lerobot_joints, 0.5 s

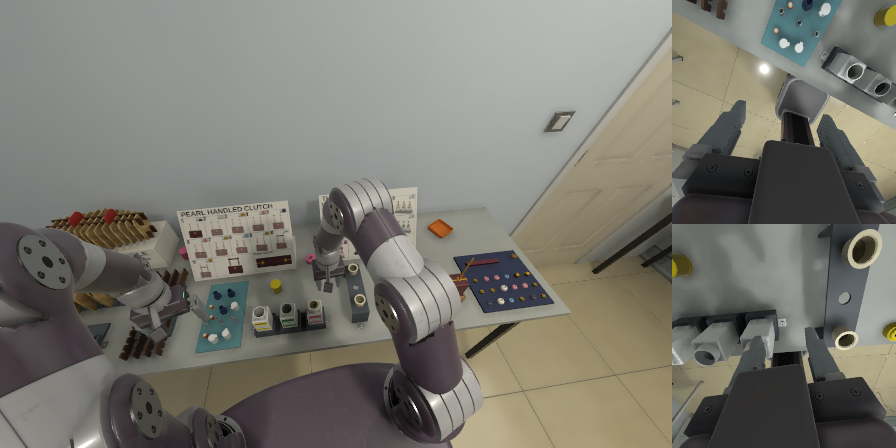R joints -14 36 25 96 1 23 14, 437 -96 173, 0 1 -100, -2 -100 -1, 53. L joints 20 7 22 119 0 33 -10, 342 292 302, -1 0 -100, 18 -98 0, 94. Torso joints 814. Base. Camera 20 -19 910, 67 -17 -72, -24 -97 0
{"right_j1.pos": -13.6, "right_j2.pos": 35.9, "right_j3.pos": 24.8, "right_j4.pos": 96.4, "right_j5.pos": 1.1, "right_j6.pos": 22.5, "right_j7.pos": 13.7, "right_grip.pos": 56, "left_j1.pos": 20.2, "left_j2.pos": 7.1, "left_j3.pos": 21.7, "left_j4.pos": 118.9, "left_j5.pos": 0.2, "left_j6.pos": 32.6, "left_j7.pos": -9.9, "left_grip.pos": 100, "t1.pos": 813.7, "forward.pos": 0.0, "left.pos": 0.0, "turn_left.pos": 0.0}

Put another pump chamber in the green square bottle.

{"right_j1.pos": -0.1, "right_j2.pos": 44.9, "right_j3.pos": 20.7, "right_j4.pos": 84.7, "right_j5.pos": 0.2, "right_j6.pos": 29.3, "right_j7.pos": 1.0, "right_grip.pos": 56, "left_j1.pos": 20.2, "left_j2.pos": 7.0, "left_j3.pos": 21.7, "left_j4.pos": 119.0, "left_j5.pos": 0.1, "left_j6.pos": 32.6, "left_j7.pos": -9.8, "left_grip.pos": 100, "t1.pos": 813.7, "forward.pos": 0.1, "left.pos": 0.1, "turn_left.pos": 0.0}
